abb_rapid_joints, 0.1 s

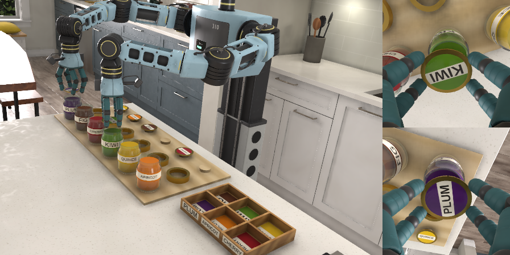R joints 99 30 -108 67 -77 80 -71, 587 -200 126, 0 1 -100, 27 -96 -1, 48, tips 19 -32 131, 19 32 131, -19 32 131, -19 -32 131. L joints 78 19 -70 61 -108 99 109, 588 130 126, -1 1 -100, 35 94 1, 47, tips 19 31 131, 19 -32 131, -19 -32 131, -19 33 131. Torso joints 793. Base. Camera 1083 1139 576, -58 -72 -38, -80 59 9
T_ROB_R: MoveAbsJ [99.0,29.7,-108.1,66.7,-76.8,80.5,-71.4], vmax, fine, tool0;
T_ROB_R: g_MoveTo 47.8;
T_ROB_R: Set_thumb [18.6,-31.6,131.3];
T_ROB_R: Set_index [18.6,32.3,131.3];
T_ROB_R: Set_middle [-18.6,32.2,131.3];
T_ROB_R: Set_ring [-18.6,-32.4,131.3];
T_ROB_L: MoveAbsJ [77.8,18.8,-69.9,61.3,-108.2,98.8,108.7], vmax, fine, tool0;
T_ROB_L: g_MoveTo 46.8;
T_ROB_L: Set_thumb [18.6,31.4,130.8];
T_ROB_L: Set_index [18.6,-31.6,131.1];
T_ROB_L: Set_middle [-18.6,-31.8,131.0];
T_ROB_L: Set_ring [-18.6,32.6,130.7];
Set_torso [793.2];
Set_base [0.0,0.0,0.0];

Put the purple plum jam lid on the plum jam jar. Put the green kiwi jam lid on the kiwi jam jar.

T_ROB_R: MoveAbsJ [99.0,29.6,-108.2,66.6,-77.0,80.3,-71.2], vmax, fine, tool0;
T_ROB_R: g_MoveTo 46.1;
T_ROB_R: Set_thumb [18.6,-30.9,131.3];
T_ROB_R: Set_index [18.6,31.4,131.2];
T_ROB_R: Set_middle [-18.6,31.4,131.2];
T_ROB_R: Set_ring [-18.6,-31.5,131.2];
T_ROB_L: MoveAbsJ [77.7,19.0,-69.9,61.6,-108.4,98.4,108.8], vmax, fine, tool0;
T_ROB_L: g_MoveTo 44.6;
T_ROB_L: Set_thumb [18.6,29.9,130.5];
T_ROB_L: Set_index [18.6,-30.5,131.0];
T_ROB_L: Set_middle [-18.6,-29.7,130.6];
T_ROB_L: Set_ring [-18.6,31.7,130.6];
Set_base [-0.2,0.0,0.0];
